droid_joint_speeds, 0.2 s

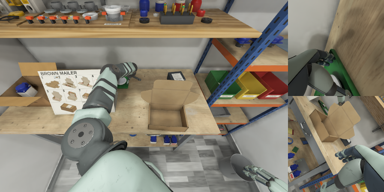R joints 151 104 42 129 62 -22 -114, 357 -270 1059, 12 19 -97, 44 87 23, 81, tips 12 -9 104, 17 85 106, 3 88 105, -11 89 102. L joints 92 47 41 47 44 12 -42, 535 619 914, -23 30 -93, -73 -68 -4, 81, tips 11 12 102, 18 -89 104, 3 -90 105, -10 -90 102. Torso joints 823. Base. Head 41 52. Camera 109 50 1550, 47 41 -78, 66 -75 0

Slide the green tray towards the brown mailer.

[0.00, 0.00, 0.00, 0.00, 0.00, 0.00, 0.00, 0.00, 0.000, 0.000, 0.000, 0.000, 0.000, 0.000, 0.000, 0.000, 0.000, 0.000, 0.000, 0.000, 0.00, -0.09, 0.16, -0.02, -0.04, -0.14, 0.17, 0.00, -0.011, -0.014, 0.008, 0.000, 0.000, 0.000, 0.000, 0.007, 0.002, 0.000, 0.000, 0.000, 0.000, 0.000, 0.000, 0.00, 0.00, 0.00]
